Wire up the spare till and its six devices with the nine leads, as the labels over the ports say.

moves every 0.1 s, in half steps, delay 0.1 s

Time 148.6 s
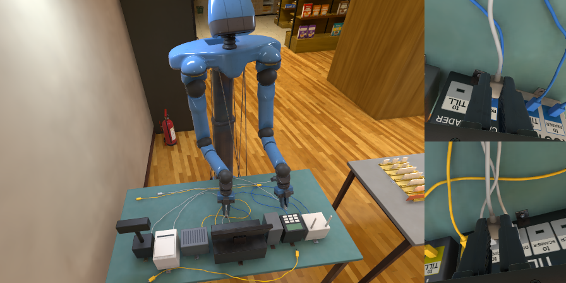C540 R510779422500593463600500501014e477725518 L593779431509593463597500523015e578722533

R548498482498486499500 L517500482500518500500
R530498489500490500500 L509498488500512500500
R514498495 L503498495
hold
hold
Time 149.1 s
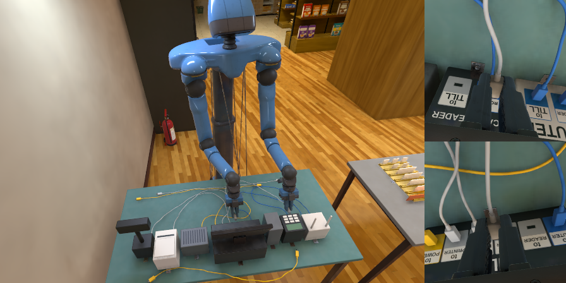C540 R520779418504593463599500511014e482723512 L596779426504593463599500511015e581720527

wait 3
R498498499
hold
hold
R499500502
hold
R508502500 L492502498
R521506497 L479506492
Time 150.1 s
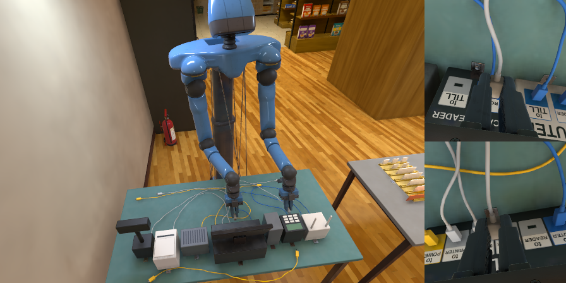C540 R520779419504593463599500510014e481723512 L596779426504593463599500511015e581720527

R541514494 L462514486
R558522490 L445522481
R555528488 L448526476
R536530482 L467530475
R518524480 L485526478
